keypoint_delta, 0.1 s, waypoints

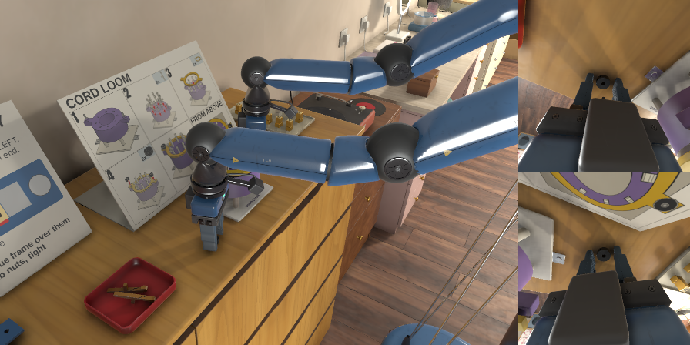R 2 631 979, 0 100 0, 2 0 100, 36. L -84 631 662, 1 100 0, 18 0 98, 38. Camera 1676, 1 58 82, 100 -2 0

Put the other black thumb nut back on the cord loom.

R500499500499501522499501478 L502499500493500476502500523
